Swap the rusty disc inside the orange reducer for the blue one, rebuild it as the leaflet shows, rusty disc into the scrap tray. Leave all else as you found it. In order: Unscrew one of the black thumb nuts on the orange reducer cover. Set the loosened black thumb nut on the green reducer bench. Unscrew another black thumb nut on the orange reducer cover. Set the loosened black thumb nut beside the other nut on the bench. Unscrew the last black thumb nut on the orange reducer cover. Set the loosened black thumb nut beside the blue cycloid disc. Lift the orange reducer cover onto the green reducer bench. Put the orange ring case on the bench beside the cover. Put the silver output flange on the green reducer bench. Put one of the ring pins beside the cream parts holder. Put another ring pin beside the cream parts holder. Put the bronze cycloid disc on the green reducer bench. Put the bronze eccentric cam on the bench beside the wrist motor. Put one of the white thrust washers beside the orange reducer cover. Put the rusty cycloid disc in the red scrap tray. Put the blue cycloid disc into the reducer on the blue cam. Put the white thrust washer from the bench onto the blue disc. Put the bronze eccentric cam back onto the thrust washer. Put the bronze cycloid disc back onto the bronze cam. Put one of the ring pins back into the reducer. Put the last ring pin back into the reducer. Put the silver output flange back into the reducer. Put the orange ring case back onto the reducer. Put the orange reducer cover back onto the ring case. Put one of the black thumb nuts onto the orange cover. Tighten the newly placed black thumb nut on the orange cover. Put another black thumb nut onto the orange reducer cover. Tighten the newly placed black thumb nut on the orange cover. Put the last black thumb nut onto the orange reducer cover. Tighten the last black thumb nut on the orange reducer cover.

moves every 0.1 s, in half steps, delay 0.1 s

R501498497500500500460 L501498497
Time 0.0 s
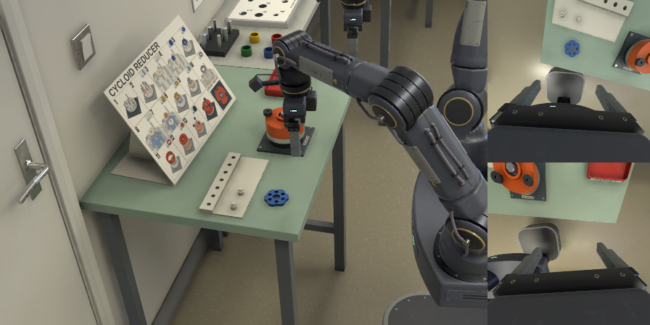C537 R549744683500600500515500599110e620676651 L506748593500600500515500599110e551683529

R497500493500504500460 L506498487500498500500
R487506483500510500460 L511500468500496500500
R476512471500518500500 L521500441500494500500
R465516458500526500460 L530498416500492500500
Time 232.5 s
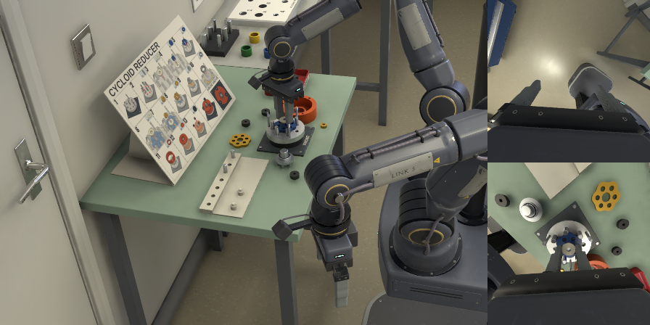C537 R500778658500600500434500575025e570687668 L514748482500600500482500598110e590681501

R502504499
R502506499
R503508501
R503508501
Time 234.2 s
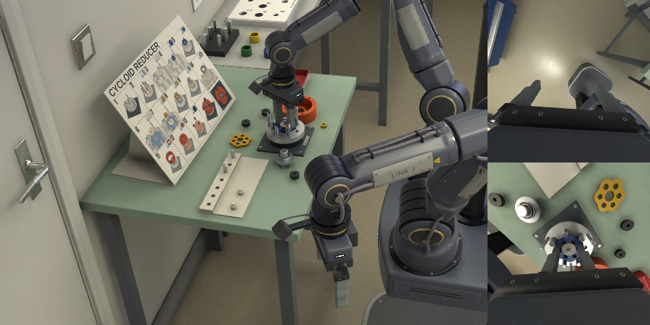C537 R500782658500600500434500575036e569687668 L514748482500600500482500598110e590681501

R502460499500500500491
R505438502
R513430506
R544446520
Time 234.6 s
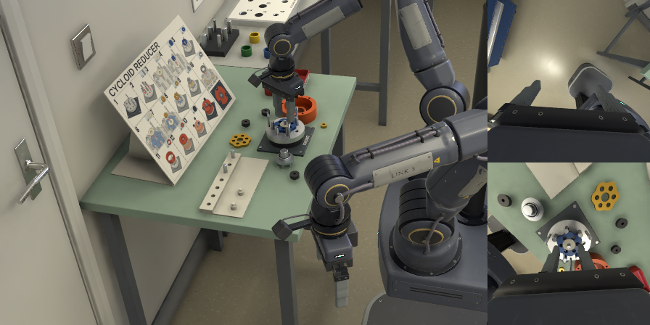C537 R501773658500600500434500575035e574685667 L514748482500600500482500598110e590681501

R575472534
R593494542
R590508541
R575534536
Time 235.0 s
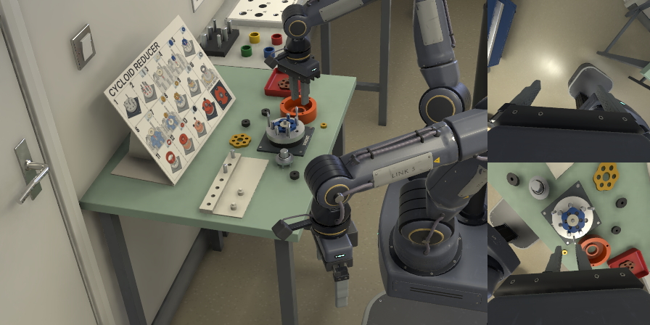C537 R518768666500600500434500575026e591680664 L514748482500600500482500598110e590681501

R557558526
R533574515
R517574506
R507560502
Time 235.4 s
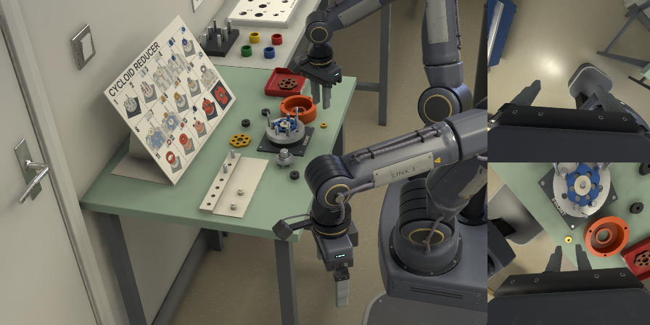C537 R527783670500600500434500575026e591680666 L514748482500600500482500598110e590681501

R503538501
R500518500
hold
hold
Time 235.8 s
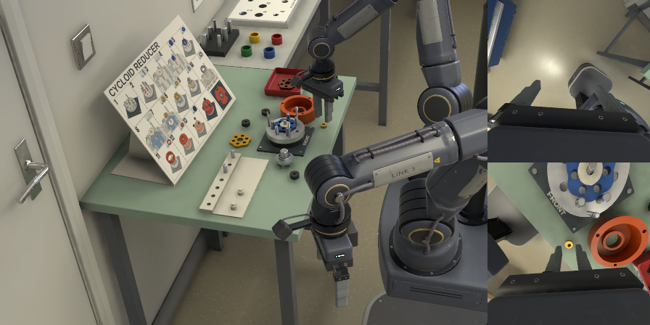C537 R527788670500600500434500575026e588681667 L514748482500600500482500598110e590681501

R502512499
R502526499
R503532501
R500524500
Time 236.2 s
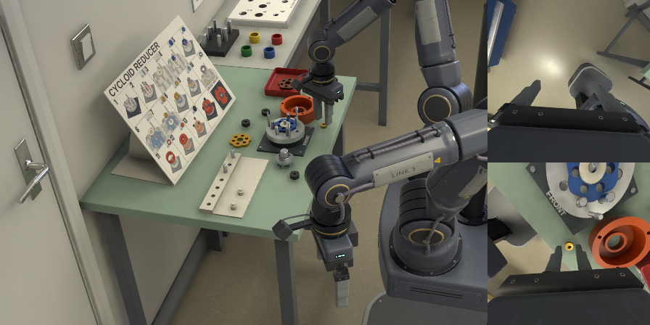C537 R527792670500600500434500575026e586683669 L514748482500600500482500598110e590681501

R500514500
R502504499
hold
R502498499500500500473
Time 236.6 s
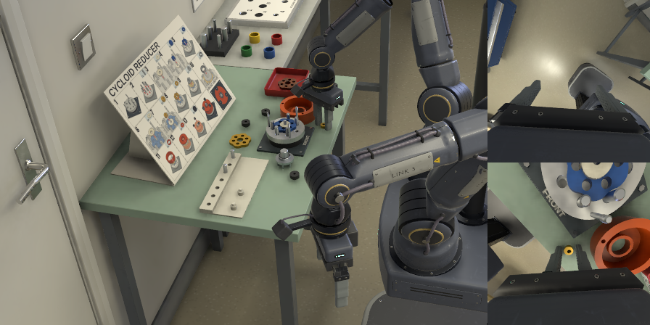C537 R527794670500600500434500575026e585683669 L514748482500600500482500598110e590681501

hold
hold
hold
hold
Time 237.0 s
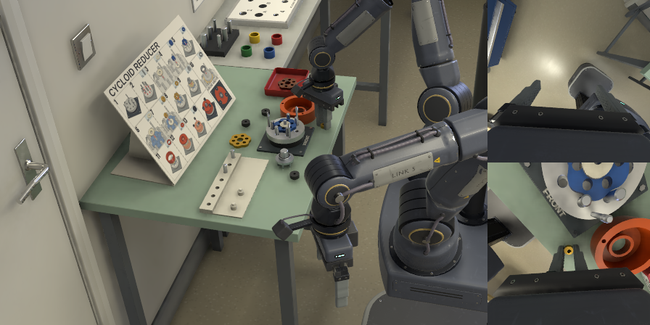C537 R527794670500600500434500575017e585683669 L514748482500600500482500598110e590681501

hold
R500478500
R500456500
R503432501
R500418500
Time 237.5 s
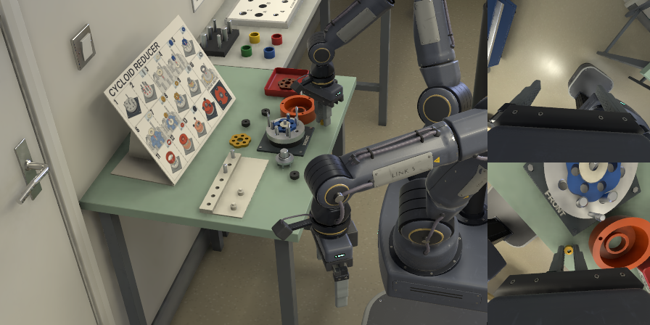C537 R527788670500600500434500575017e590681667 L514748482500600500482500598110e590681501

R492412497
R479420489
R453438477
R427458465
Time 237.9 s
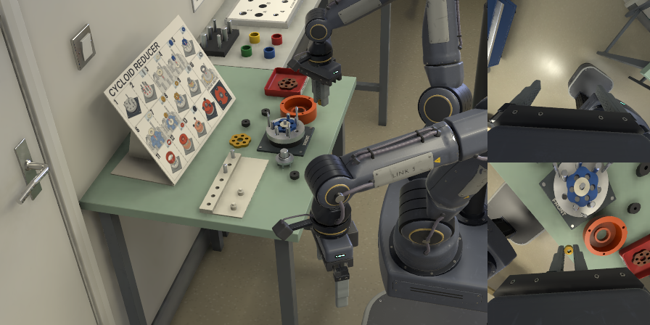C537 R521769667500600500434500575017e593679664 L514748482500600500482500598110e590681501

R411482457
R408498455e417526518
R426524464
R450546476499500503500
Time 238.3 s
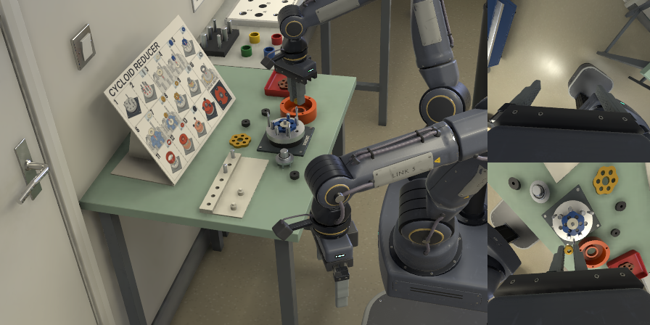C537 R503769659501600500434501575017e576684667 L514748482500600500482500598110e590681501

R476546488
R495536498
R503520501
hold
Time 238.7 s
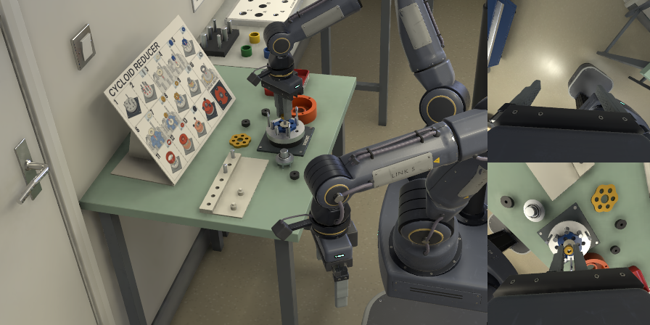C537 R500777657500600500434500575017e571687668 L514748482500600500482500598110e590681501

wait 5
R502500499
hold
R502502499
R502504499
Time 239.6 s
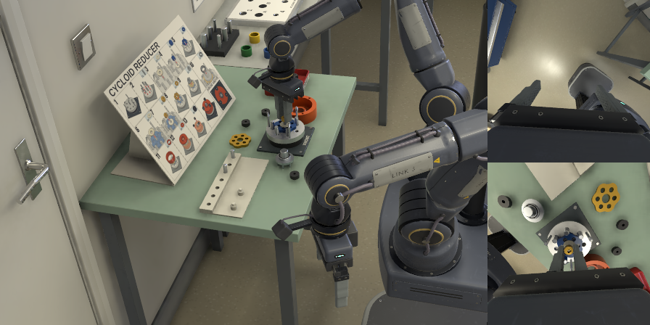C537 R500777657500600500434500575017e571687668 L514748482500600500482500598110e590681501

R503504501
R503502501
R502502499
R502504499
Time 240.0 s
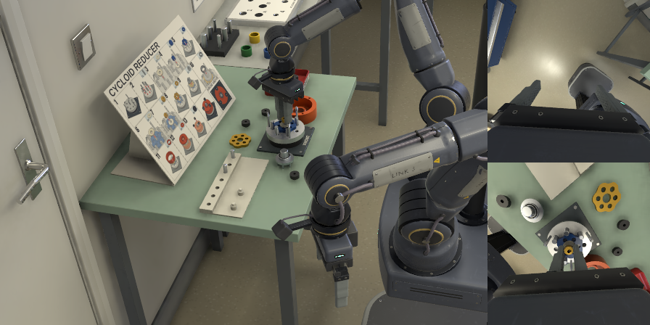C537 R500778657500600500434500575017e570687668 L514748482500600500482500598110e590681501

R502508499
R502510499
R502510499
R502508499
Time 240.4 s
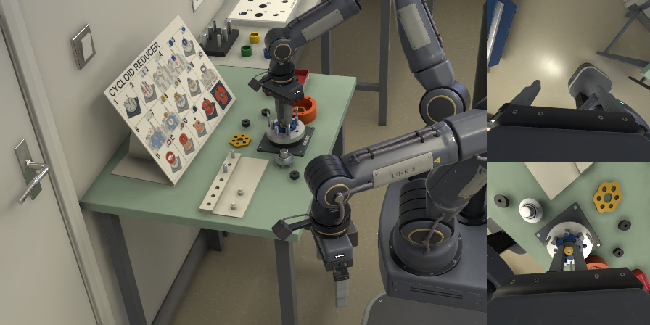C537 R500780657500600500434500575017e570687669 L514748482500600500482500598110e590681501

hold
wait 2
R502500499500500500510
hold
hold
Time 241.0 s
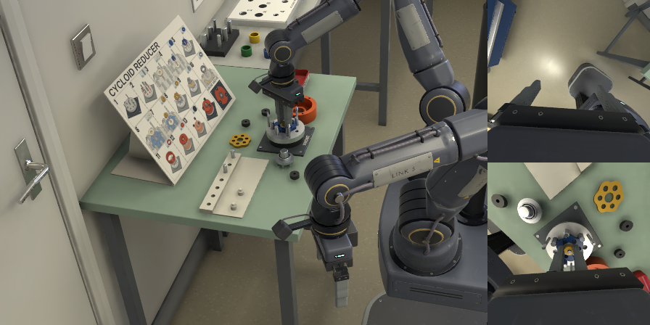C537 R500781657500600500434500575019e569688669 L514748482500600500482500598110e590681501

hold
R503498501
hold
R503488501
R502470499
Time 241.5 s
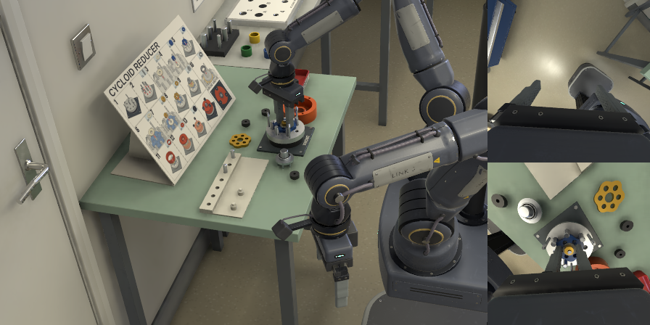C537 R500780657500600500434500575027e570687669 L514748482500600500482500598110e590681501

R496448500500500500540
R487432500500500500540
R465440503500502500540
R431468505500502500540
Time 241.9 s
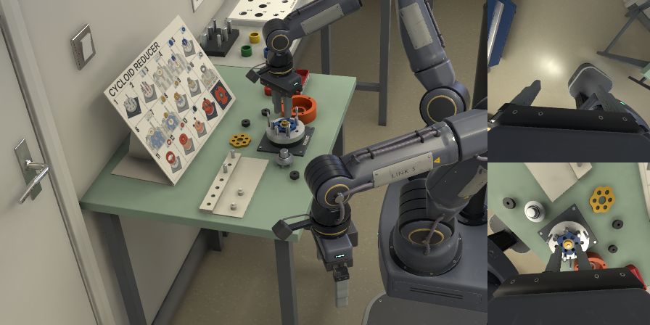C537 R496768657500600500434500575031e570686667 L514748482500600500482500598110e590681501

R405492508500504500538
R397504509500504500500
R408520507500504500500
R427548504
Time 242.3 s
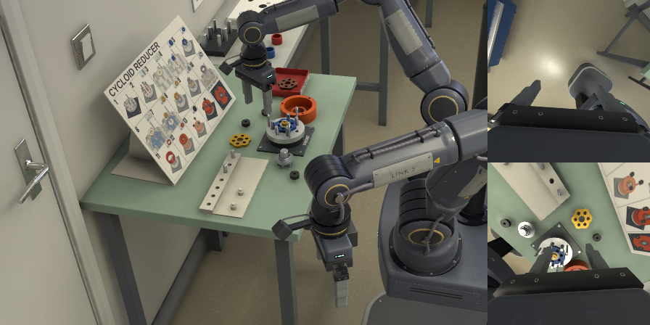C537 R478768659500600499436501577067e552696666 L514748482500600500482500598110e590681501

R453570505501502502500
R475580503
R493568503
R501550502
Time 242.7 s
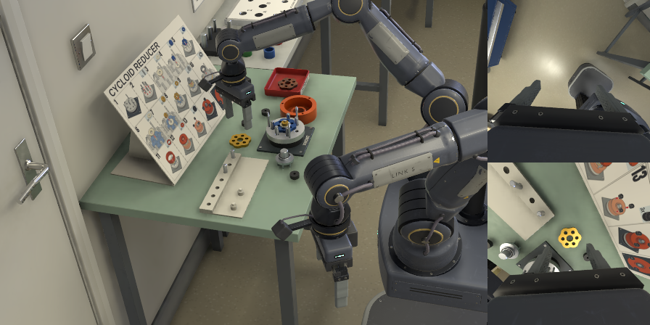C537 R469782659501600500437501577069e544704666 L514748482500600500482500598110e590681501

R503528501
R502510499
hold
hold
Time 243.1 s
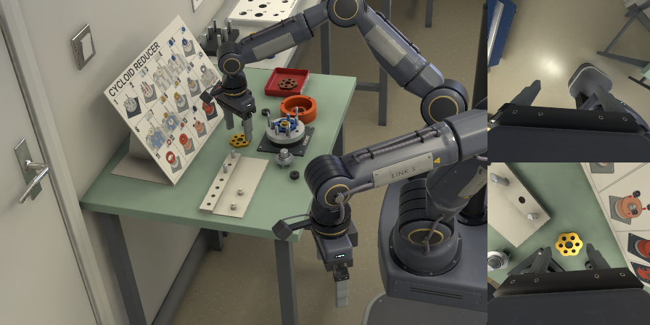C537 R468788660500600500437500577069e543705666 L514748482500600500482500598110e590681501

R503512501
R503526501
R503530501
R500524500
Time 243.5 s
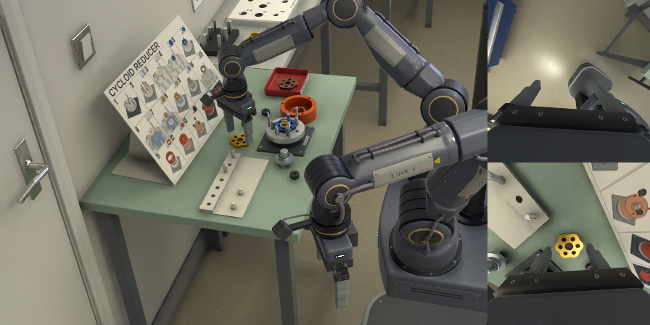C537 R469792660500600500437500577069e542706667 L514748482500600500482500598110e590681501

R502514499
hold
hold
R501498502500500500460
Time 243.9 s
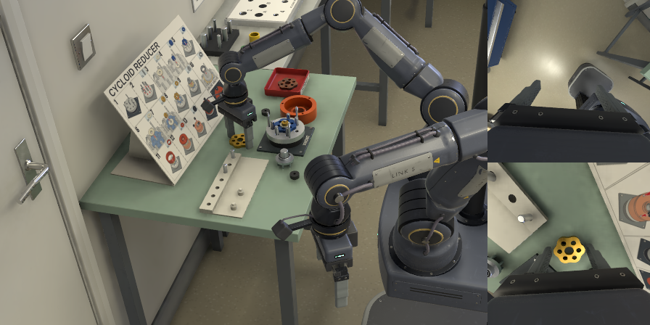C537 R469794660500600500437500577069e541707667 L514748482500600500482500598110e590681501

R501498502500500500460
R502500499500500500460
hold
R502498499500500500460
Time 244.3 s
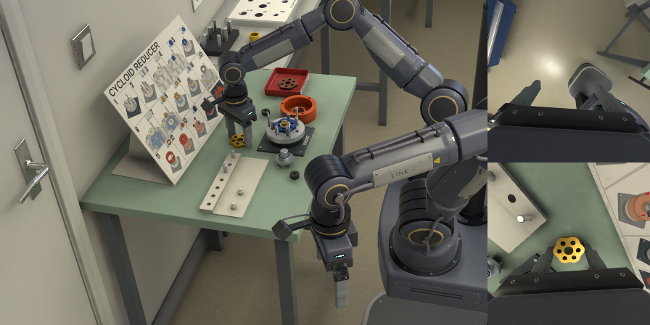C537 R468794660500600500437500577060e541707667 L514748482500600500482500598110e590681501

R502498499500500500490
R503498501500500500490
R503498501500500500490
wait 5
R500478500e506496504
R500452500e511488502
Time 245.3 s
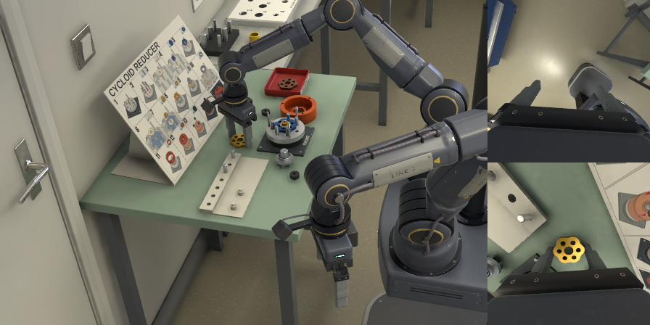C537 R468791660500600500437500577060e541707667 L514748482500600500482500598110e590681501

R502428499
R504416499
R515410499
R532416499
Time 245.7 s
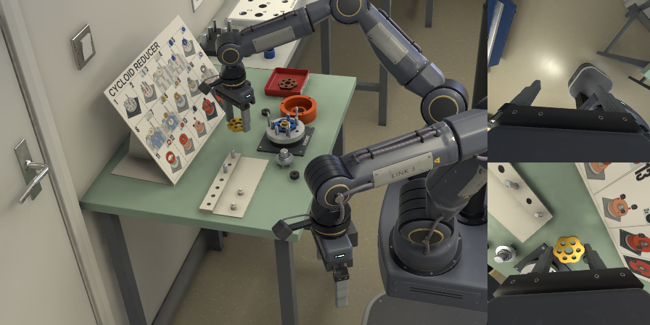C537 R469776660500600500437500577060e546701666 L514748482500600500482500598110e590681501

R561438496500498500500
R587462493500496500500
R604482493500496500500
R609496493500496500500
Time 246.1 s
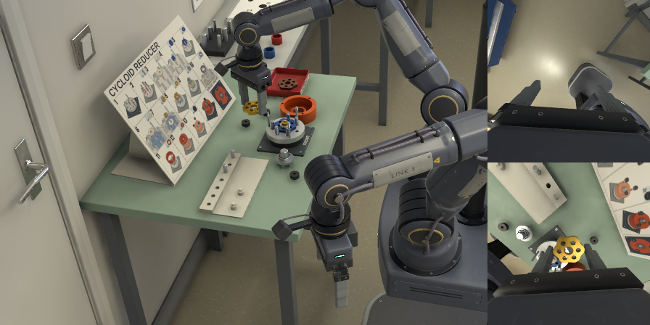C537 R486767658500600500435500576060e562690667 L514748482500600500482500598110e590681501

R590522494
R562544496499498498500
R533548498499498498500
R513536500
